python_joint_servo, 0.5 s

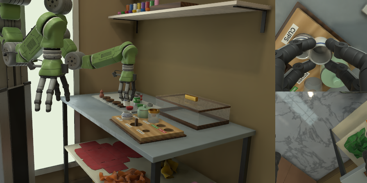R joints 36 -41 72 85 111 159 -15, 323 -373 209, 0 0 -100, 0 100 0, 126, tips 18 -74 147, 18 74 147, -18 74 147, -18 -74 147. L joints -7 -2 29 83 125 141 26, 477 151 120, -1 1 -100, 28 96 0, 12, tips 19 13 146, 18 -15 146, -18 -16 146, -18 14 146. Torso joints 842. Base. Camera 737 -1199 429, -15 97 -19, 99 16 3
right.servo_j([0.627, -0.708, 1.261, 1.482, 1.930, 2.770, -0.268])
right.gripper.move(0.126)
right.move_thumb(0.018, -0.074, 0.147)
right.move_index(0.018, 0.074, 0.147)
right.move_middle(-0.018, 0.074, 0.147)
right.move_ring(-0.018, -0.074, 0.147)
left.servo_j([-0.119, -0.043, 0.506, 1.442, 2.177, 2.466, 0.446])
left.gripper.move(0.012)
left.move_thumb(0.019, 0.013, 0.146)
left.move_index(0.018, -0.015, 0.146)
left.move_middle(-0.018, -0.016, 0.146)
left.move_ring(-0.018, 0.014, 0.146)
torso.move(0.842)
base.move(0.000, 0.000, 0.000)

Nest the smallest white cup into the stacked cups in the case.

right.servo_j([0.629, -0.710, 1.262, 1.483, 1.931, 2.770, -0.269])
left.servo_j([-0.227, 0.053, 0.418, 1.389, 2.252, 2.369, 0.596])
left.gripper.move(0.000)
left.move_thumb(0.018, 0.005, 0.143)
left.move_index(0.018, -0.003, 0.141)
left.move_middle(-0.018, -0.004, 0.142)
left.move_ring(-0.018, 0.002, 0.141)
